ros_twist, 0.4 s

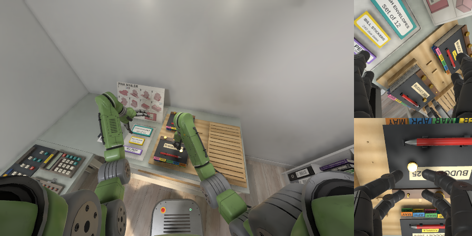R 450 -36 146, 0 0 -100, 24 97 0, 28, tips 19 -22 146, 18 22 147, -18 22 146, -18 -22 146. L 570 240 235, 24 -28 -93, 59 -72 37, 126, tips 18 74 147, 18 -74 147, -18 -74 147, -18 74 147. Base. Camera 110 0 837, 63 -1 -77, -1 -100 0

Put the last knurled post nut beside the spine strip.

right_twist: {linear: {x: 0.000, y: -0.005, z: -0.071}, angular: {x: 0.00, y: -0.02, z: 0.00}}
right_gripper: {position: 0.028}
right_thumb: {thumb_x: 0.000, thumb_y: 0.000, thumb_z: 0.000}
right_index: {index_x: 0.000, index_y: 0.000, index_z: 0.000}
right_middle: {middle_x: 0.000, middle_y: 0.000, middle_z: 0.000}
right_ring: {ring_x: 0.000, ring_y: 0.000, ring_z: 0.000}
left_twist: {linear: {x: 0.000, y: 0.000, z: 0.000}, angular: {x: 0.00, y: 0.00, z: 0.00}}
left_gripper: {position: 0.126}
left_thumb: {thumb_x: 0.000, thumb_y: 0.000, thumb_z: 0.000}
left_index: {index_x: 0.000, index_y: 0.000, index_z: 0.000}
left_middle: {middle_x: 0.000, middle_y: 0.000, middle_z: 0.000}
left_ring: {ring_x: 0.000, ring_y: 0.000, ring_z: 0.000}
cmd_vel: {linear: {x: 0.000, y: 0.000}, angular: {z: 0.000}}
